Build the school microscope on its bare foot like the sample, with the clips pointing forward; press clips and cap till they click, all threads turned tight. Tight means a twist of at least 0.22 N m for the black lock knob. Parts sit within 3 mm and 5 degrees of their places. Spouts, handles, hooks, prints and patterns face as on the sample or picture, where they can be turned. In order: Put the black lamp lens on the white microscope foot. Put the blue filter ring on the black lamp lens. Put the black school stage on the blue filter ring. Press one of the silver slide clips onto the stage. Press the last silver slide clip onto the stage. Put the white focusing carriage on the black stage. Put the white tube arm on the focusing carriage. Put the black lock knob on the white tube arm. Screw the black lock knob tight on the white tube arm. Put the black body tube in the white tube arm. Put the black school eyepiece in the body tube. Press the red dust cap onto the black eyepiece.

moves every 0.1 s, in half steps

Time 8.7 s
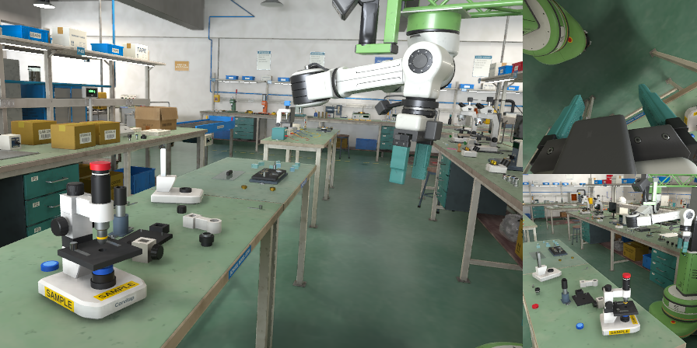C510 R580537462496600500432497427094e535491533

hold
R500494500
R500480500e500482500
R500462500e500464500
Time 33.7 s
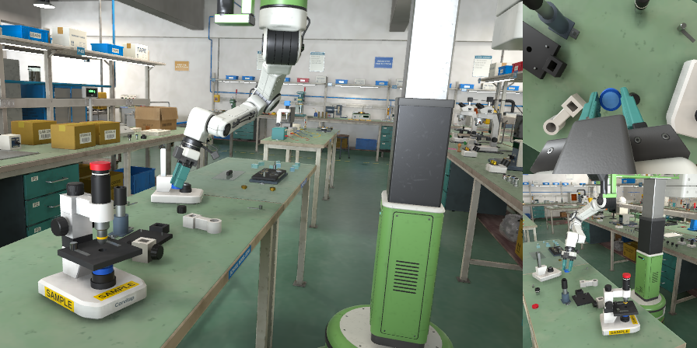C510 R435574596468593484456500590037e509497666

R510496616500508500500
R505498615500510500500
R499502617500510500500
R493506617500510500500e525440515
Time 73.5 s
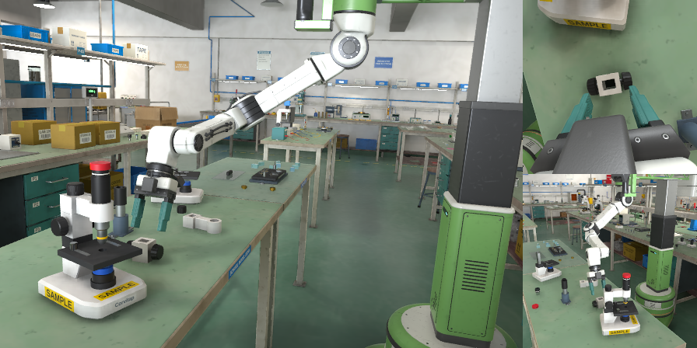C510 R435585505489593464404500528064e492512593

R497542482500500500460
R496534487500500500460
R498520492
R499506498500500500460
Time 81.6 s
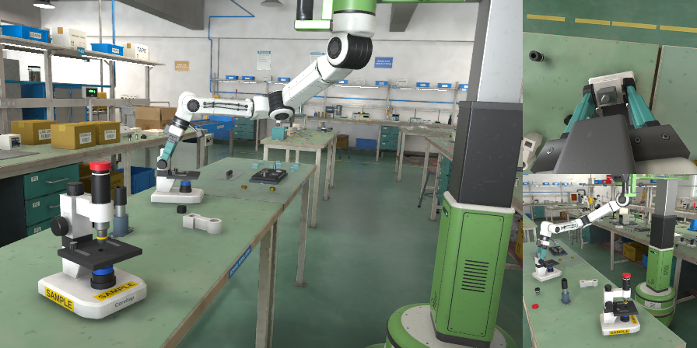C510 R413561651463593498496501600058e521506654

hold
hold
hold
R509482502
R518466499500500500507
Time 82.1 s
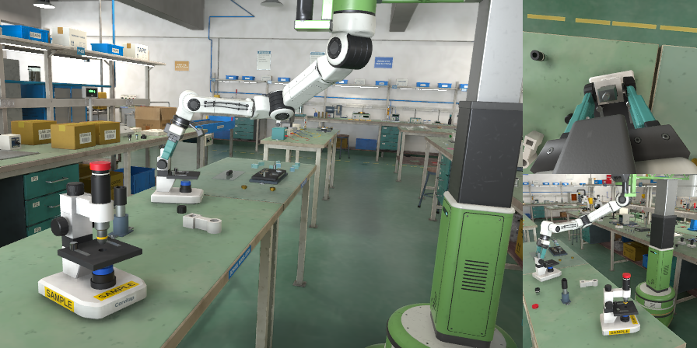C510 R414559650463593498496501600058e521506654

R530470489500504500500
R541490471499508498500
R556508450499512498500
R566516434500516500500e550548493
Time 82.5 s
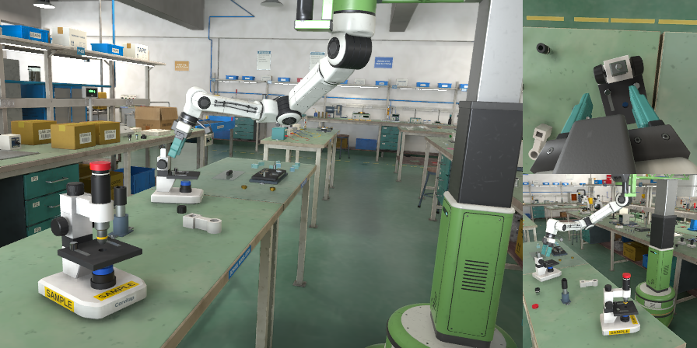C510 R424558643463593500503501600065e528510656

R569524423500518500500e548552486
R566526420499518498500
R563530417501516498500
R558530416501516498500
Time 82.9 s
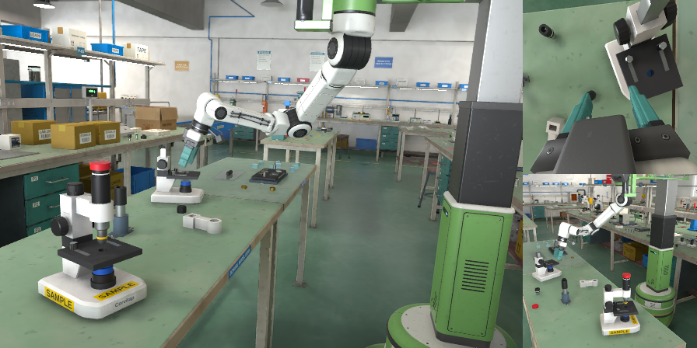C510 R437563626464593506515500599065e538522651

R555532411499516498500
R550532410500518500500e519546453
R546534409500518500500e515542452
R544534410499516498500e509540447
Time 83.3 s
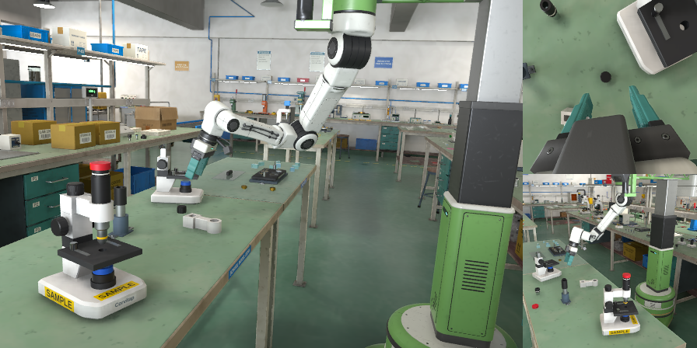C510 R448570607465593510528500596065e542532641

R539536407499516498500e506540442
R535536406500518500500e500536437
R530538403500518500500e495532435
R525538403499516498500e489528434
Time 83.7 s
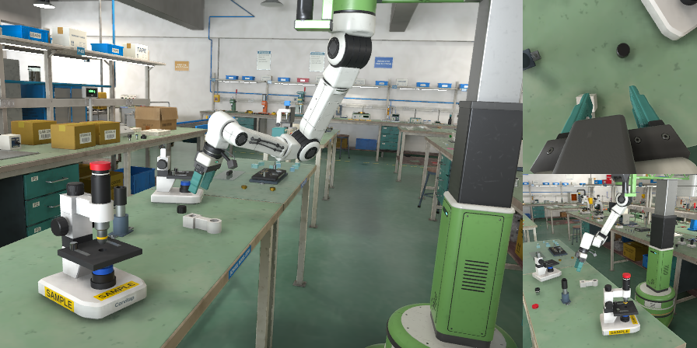C510 R454578587467593514540500592065e542539628

R518538407499516498500e482524434
R512538415500514500500e482518439
R505530434500512500500e484510453
R501522454500508500500
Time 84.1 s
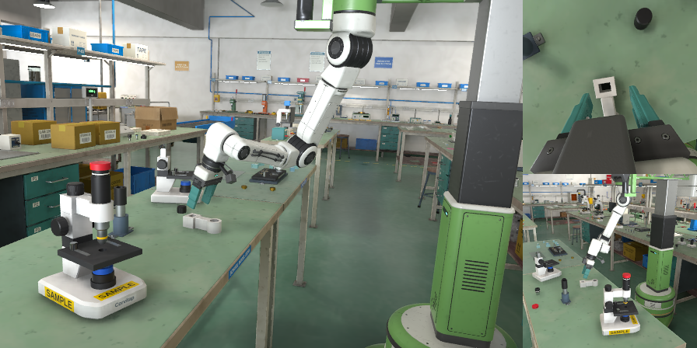C510 R456585571469594517549500587065e539543616

R498512478
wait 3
R500500500
hold
hold
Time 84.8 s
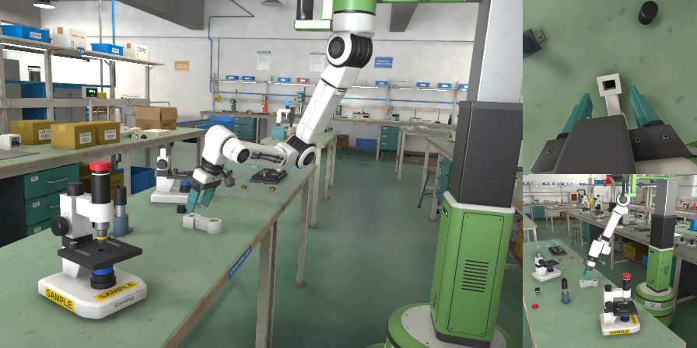C510 R456586569469593517549500587065e538544614

R500500500
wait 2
R493516504
R488532508
R486542508
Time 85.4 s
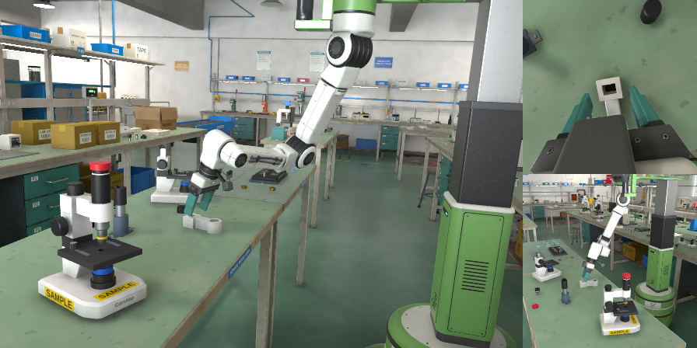C510 R454591570469594517549500587065e538544613

R488542508500500500460
R490538507500500500460
R491528505500500500460e495498504
R494514502
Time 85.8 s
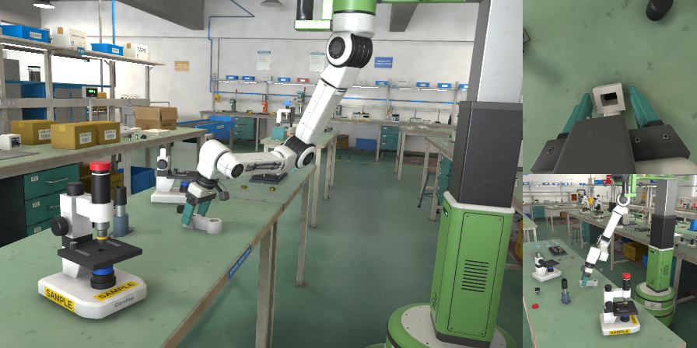C510 R452598572469594518549500587059e537544613

hold
R500500500500500500460
R500500500500500500460
R500500500500500500490
R500500500500500500490
R500500500500500500490
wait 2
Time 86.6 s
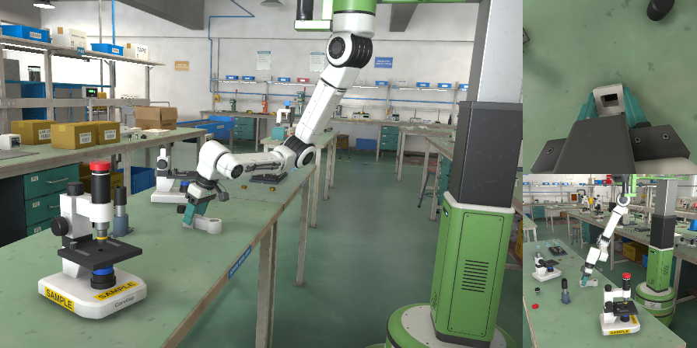C510 R452598572469594518549500587043e537543613

hold
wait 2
R498476501
R492450507500496500500
R473430523500490500500
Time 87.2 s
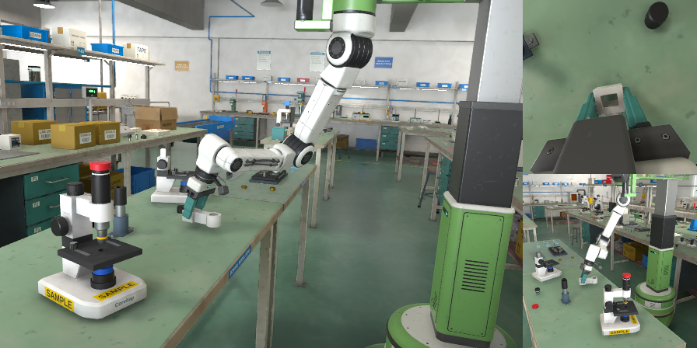C510 R451591573469594517547500588043e536543614

R454424541500486500500e462468541
R443424553500486500500e454460549
R441428560500484500500e457458551
R440434566500484500500e462458549
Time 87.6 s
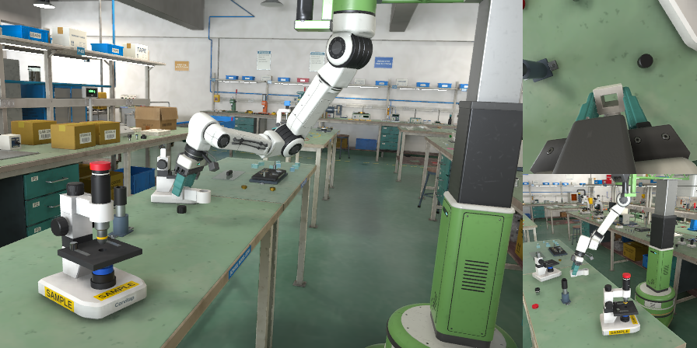C510 R439576584467593513537500593043e528536623

R442436570500484500500e466454548
R444438571500484500500e471454548
R447438574500484500500e473452548
R450440578500484500500e476452547
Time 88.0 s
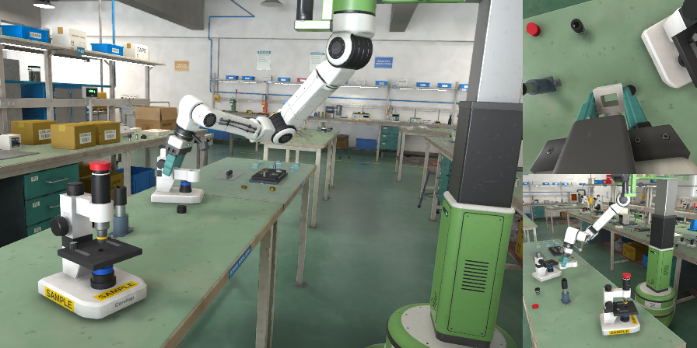C510 R427564599466594510526500596043e521526633

R453440579500484500500e480450544
R455442580500484500500e482450543
R458442583500486500500e483448543
R461444587500486500500e487448541
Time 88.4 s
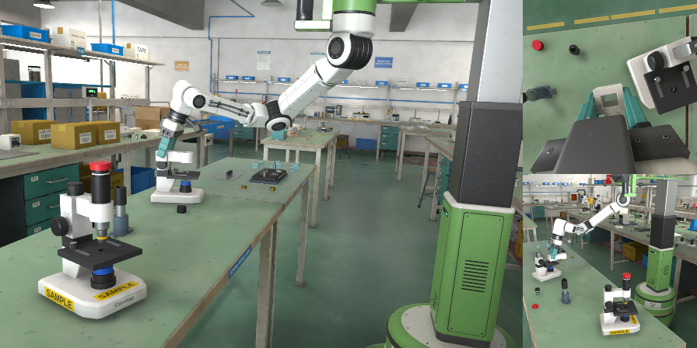C510 R418552616465594506515500599043e517515642

R464446590500484500500e491448538
R469452593500484500500e494450537
R474458595500484500500e496452535
R481468596500484500500e501458531
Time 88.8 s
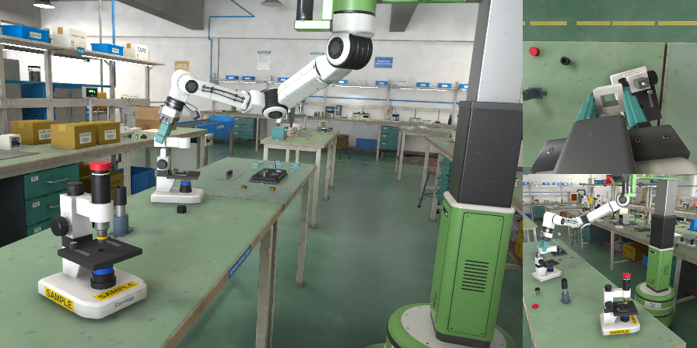C510 R412542636465594501503500600043e515505650

R488476593500486500500e504464526
R495488575500490500500e506476519
R499498552500494500500e506488513
R502502527500496500500e504496507
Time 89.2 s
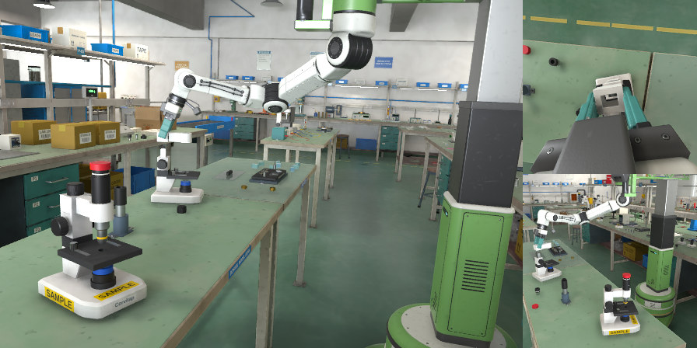C510 R411541650465594499497500600043e516499654

hold
hold
hold
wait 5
R499504498
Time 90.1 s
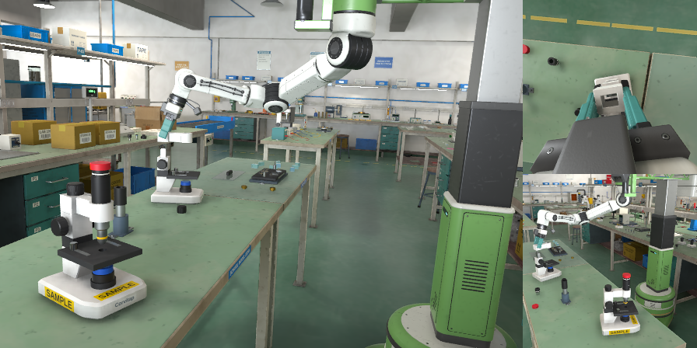C510 R411541650465594498496500600043e516499655

R499514498
R501526498
R502534499
R500532500
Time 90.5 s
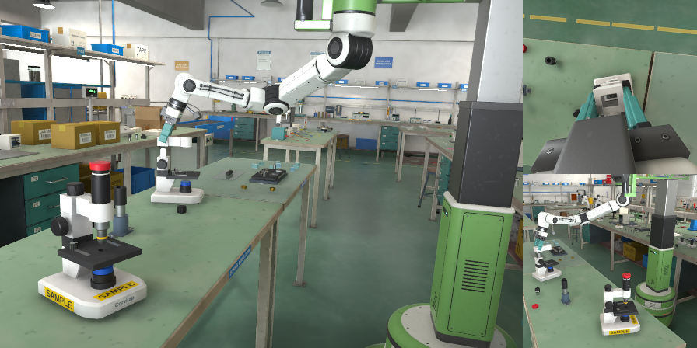C510 R411546650465594498496500600043e517501654

R500526500
R500530500
R502536499
R502532499
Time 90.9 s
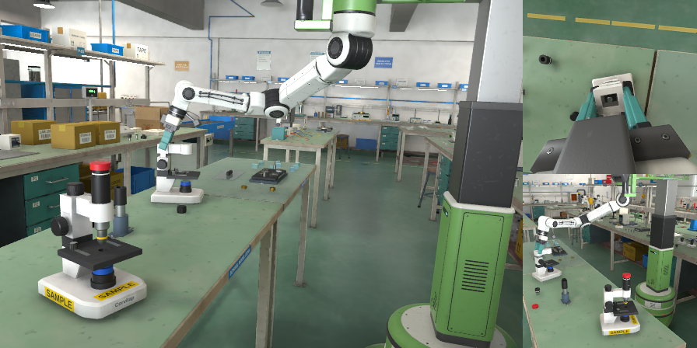C510 R411553650465594498496500600043e517505652

R500522500
R500510500
hold
R502502499
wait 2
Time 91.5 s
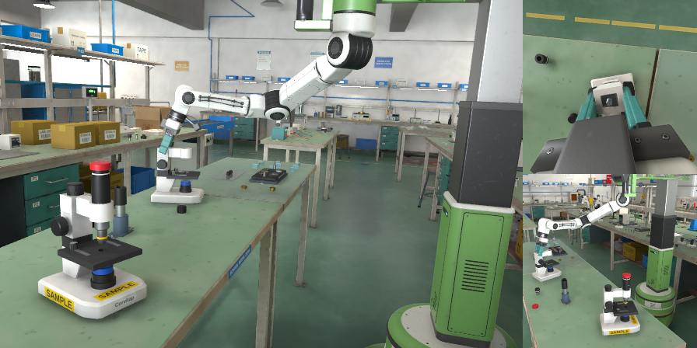C510 R411555650465594499496500600043e517506651

R500498500
hold
hold
hold
R500500500500500500514
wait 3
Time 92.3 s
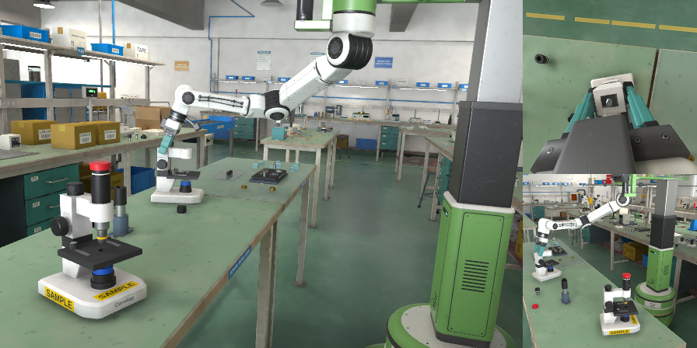C510 R411556650465594499496500600057e517506651

hold
hold
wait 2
R510476499
R518454499500498500495
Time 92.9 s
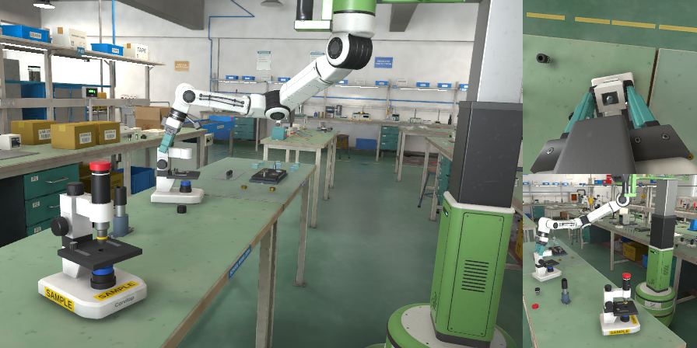C510 R412553650465594499496500600057e518506651

R525444494501488498500
R526448484501478496500
R528464467500470492500
R529484452502464491500e503486511
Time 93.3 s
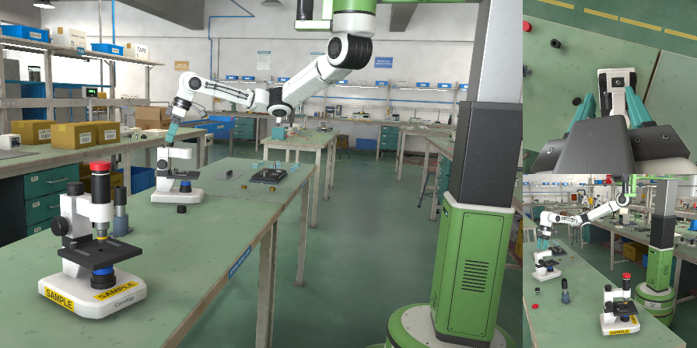C510 R418544645469595493479500598052e520503655

R529504443503462491500
R528518446503462491500
R524530449503462491500
R523536451502462491500
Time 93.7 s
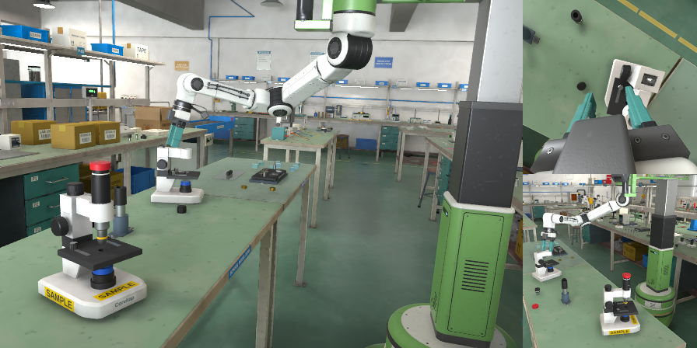C510 R423548634478597489453499588052e520503655

R524538453504462493500
R522540456504462493500
R521544458506462492500
R520544463507462494500e491502492
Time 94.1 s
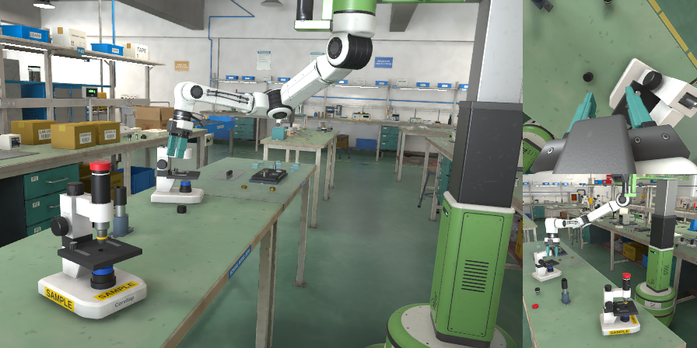C510 R427557625486598487430500572052e519505653

R521546465507462494500
R519546467507462494500
R519550465507462496500
R517550468507462496500
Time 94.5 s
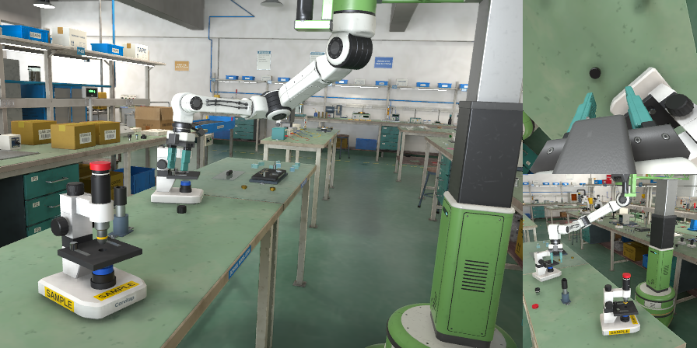C510 R431567618493599489413500550052e517506651

R518552470507462496500
R517552472507462496500
R515552475508462498500
R512552478508462500500e487504485
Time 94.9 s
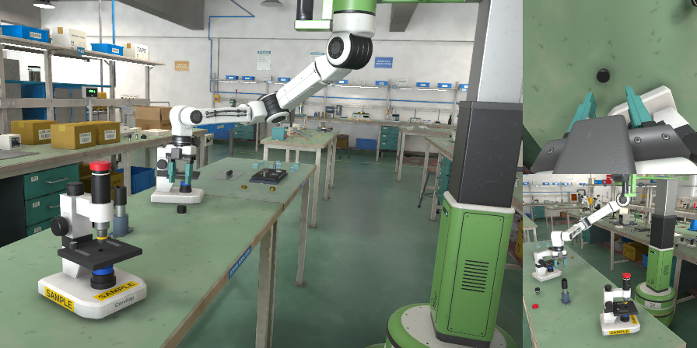C510 R435578612499600493403500524052e515508647

R512556478510462499500
R511554482510464499500
R508546485506470500500
R506534492504478501500
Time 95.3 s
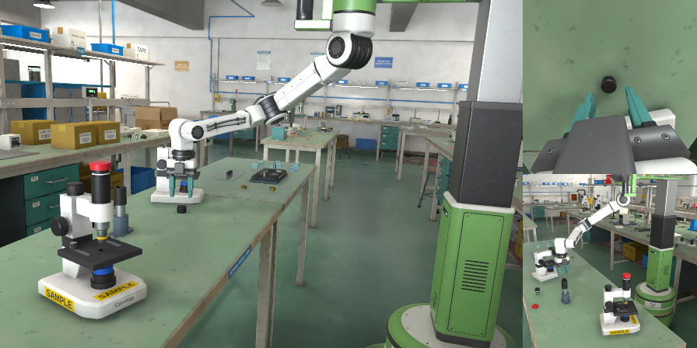C510 R436589609500600499400500500052e513510643

R503518495502488499500
R501506498502496499500
hold
hold
hold
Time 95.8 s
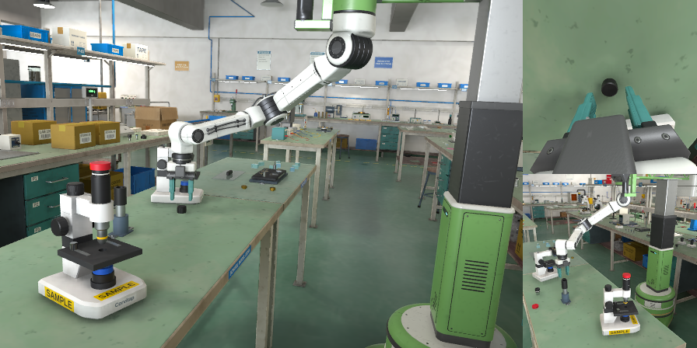C510 R437591608500600500400500496052e513510642

R502522501
R502544501500500500460
R502550499500500500460
R500540500500500500460
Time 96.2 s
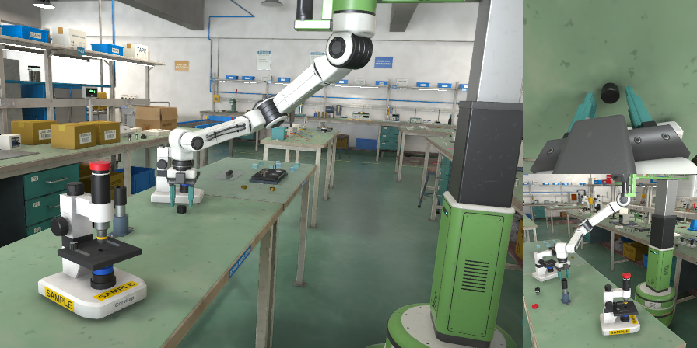C510 R437598609500600500400500497052e513513640

R500524500
R500508500500500500460
R500500500501500502460
hold
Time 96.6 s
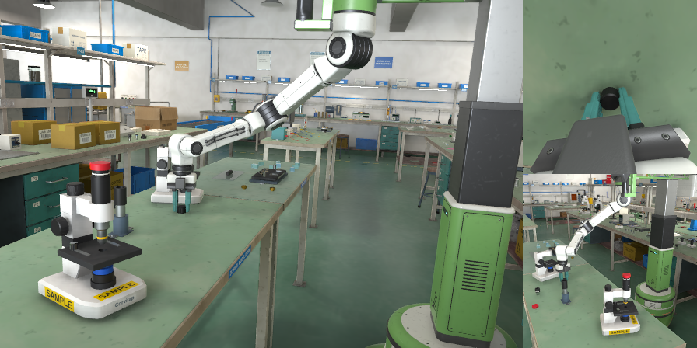C510 R437601608500600500400500496031e513515638

hold
hold
hold
R500474500500496500500
R499448502500490500500e497474526
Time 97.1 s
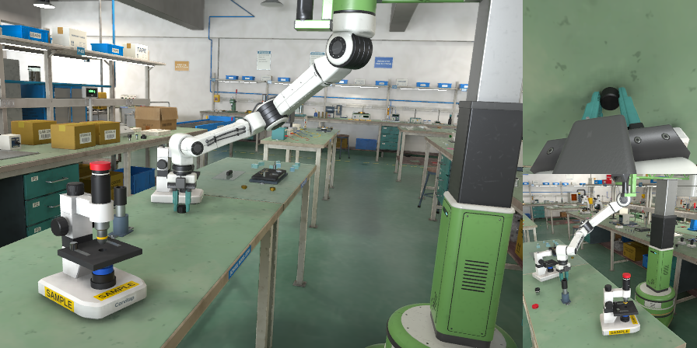C510 R437599608500600500400500495031e513514639

R493420512500480500500e492456538
R489406520499468498500
R482398530499462498500
R477400536500462500500
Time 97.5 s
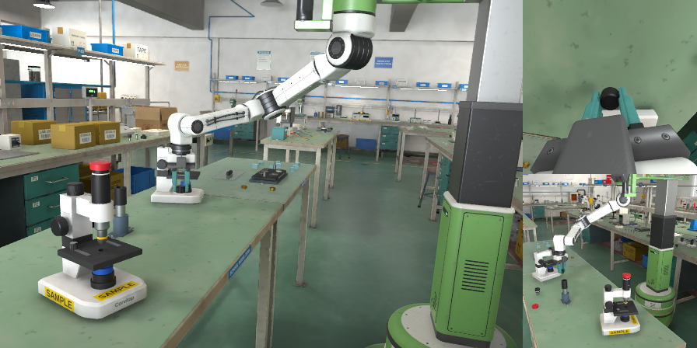C510 R435581612500600500403500475031e511504647

R473404543500462500500
R471406548500462500500e485432525
R467408551500462500500e484430522
R466412554500462500500
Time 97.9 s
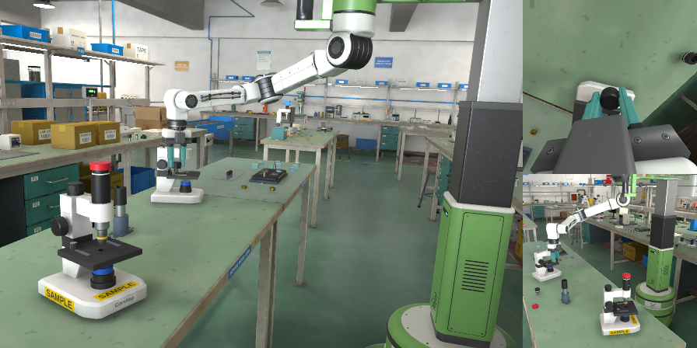C510 R429561622499600500414500450031e508490653

R463416557500460500500
R462418561500460500500
R459424566500462500500
R457436571500462500500
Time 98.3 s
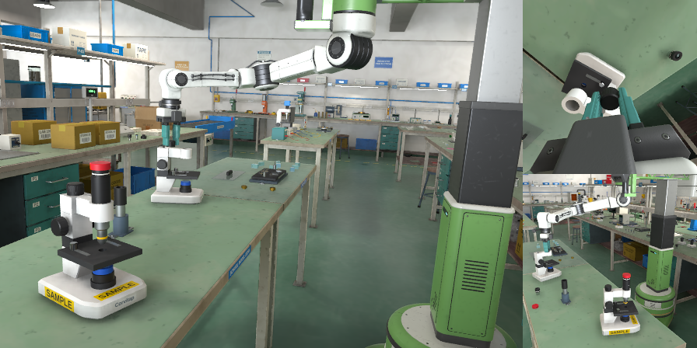C510 R421544635500600500431500428031e505479654

R455464572500464500500
R458492569501468502500
R469516551502474501500
R482526530502482501500
